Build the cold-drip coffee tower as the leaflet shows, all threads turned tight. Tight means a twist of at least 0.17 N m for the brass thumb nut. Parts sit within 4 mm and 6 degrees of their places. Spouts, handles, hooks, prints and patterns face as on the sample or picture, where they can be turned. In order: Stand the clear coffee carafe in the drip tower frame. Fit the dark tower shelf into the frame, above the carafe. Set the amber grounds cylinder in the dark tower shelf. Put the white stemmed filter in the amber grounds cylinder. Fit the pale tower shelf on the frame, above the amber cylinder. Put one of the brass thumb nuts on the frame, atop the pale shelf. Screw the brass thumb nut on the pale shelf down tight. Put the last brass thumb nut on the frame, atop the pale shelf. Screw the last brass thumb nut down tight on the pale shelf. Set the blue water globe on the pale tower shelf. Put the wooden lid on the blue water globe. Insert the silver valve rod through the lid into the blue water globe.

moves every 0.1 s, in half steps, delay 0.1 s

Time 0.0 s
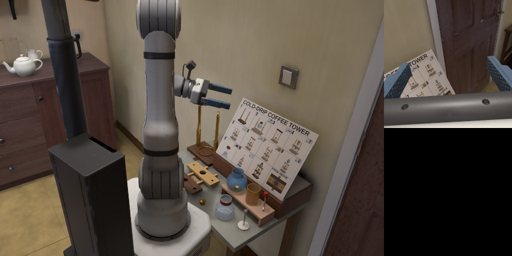C529 R540603495598516487486502401110e487529435

hold
B499500504
B496500513
B492500528
B488500544
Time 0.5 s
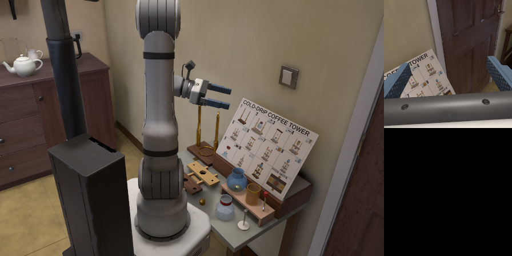C529 R538603495598516488488502401110e486529435

R497500499 B484500560
R498500501 B481500576
R497498499 B479499589
R497500499 B478500599
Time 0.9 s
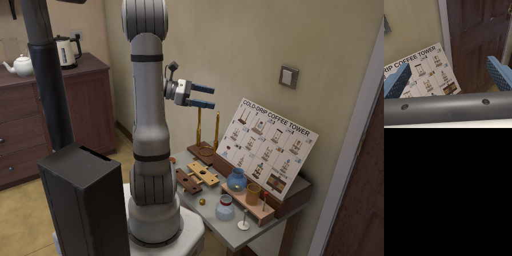C529 R523603494599516500500502400110e480529430

B477499607
R498500501500498500500 B477499612
B477499613
B479499610
